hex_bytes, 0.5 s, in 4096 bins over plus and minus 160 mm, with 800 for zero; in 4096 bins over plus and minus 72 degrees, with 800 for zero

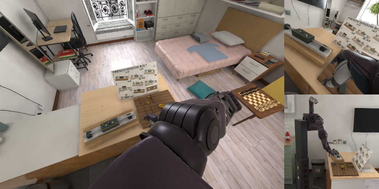R 34 689 229, -32 93 -20, -53 0 85, 34, tips 13 8 104, 12 71 105, 5 36 62, -8 34 55, -18 33 49. Base. Head -48 55. Camera 810, 0 82 57, 100 0 0

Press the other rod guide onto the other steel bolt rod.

7FF7FC7FF8008008009518008008008008008008008008008008008008008008005F14887FE800800
